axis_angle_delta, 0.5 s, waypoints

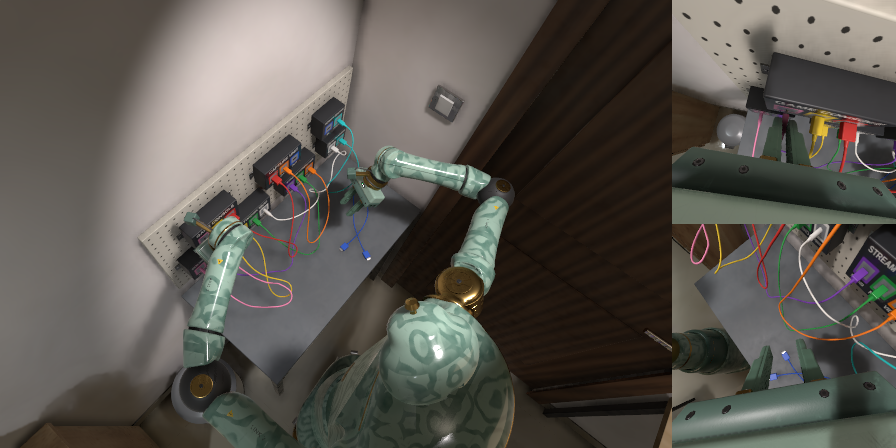R 426 -370 1065, 25 44 -86, 87 -50 0, 34. L 622 -15 1140, 50 -2 -87, -6 -100 0, 8. Base. Camera 198 195 2103, 19 -42 -89, -80 -58 11

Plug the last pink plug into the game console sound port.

right position: 0.1 0.0 0.0
left position: 0.6 0.0 -0.1; rotation: 0.31 -0.78 0.54 0.2; gripper: 0.0
base: 0.0 0.0 0.0
